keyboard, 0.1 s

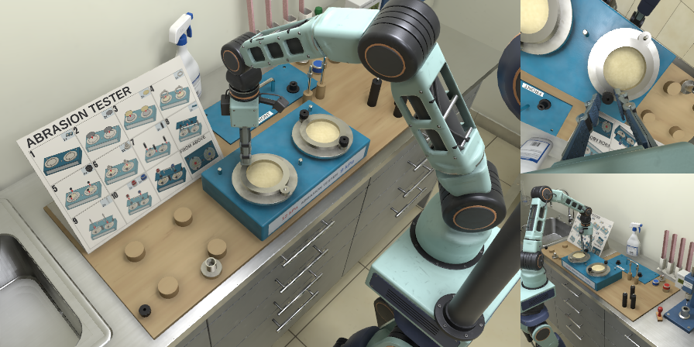R -23 862 799, 1 100 0, 1 0 -100, 33. Base. Camera 1002, 1 76 65, 100 -1 0

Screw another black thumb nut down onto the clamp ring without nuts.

> d1 q13 z6
